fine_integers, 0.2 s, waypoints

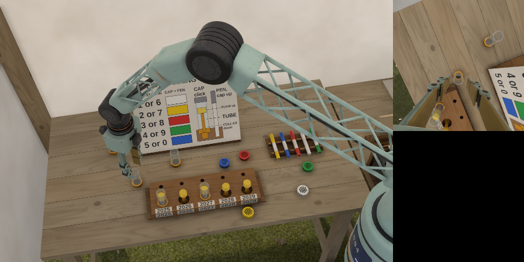R 837 -466 118, 0 0 -100, -50 -87 0, 56. Base. Camera 656 580 1540, -4 -64 -77, -99 14 -6
83705,-46550,11752,-30341,8102,-9,5638,0,0,0

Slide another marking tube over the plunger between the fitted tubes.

83705,-46551,10452,-30341,8105,-25,5637,-24,1,0
